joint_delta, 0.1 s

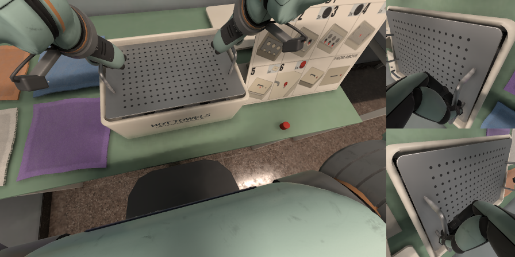R joints 142 78 -116 136 97 -64 -3, 470 -189 974, 60 -47 -65, 6 83 -55, 0, tips 13 30 104, 17 41 105, 3 45 105. L joints 102 62 -64 132 107 -107 20, 465 123 972, 59 49 -64, -7 82 57, 0, tips 14 -31 104, 19 -40 105, 4 -45 104. Torso joints 155. Base. Camera 181 -16 1236, 29 -12 -95, -22 -97 5

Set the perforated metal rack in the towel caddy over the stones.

R493495499502487502511499t503523490i500490496m500493497 L494496497499489502502500t503478490i498509496m500507496
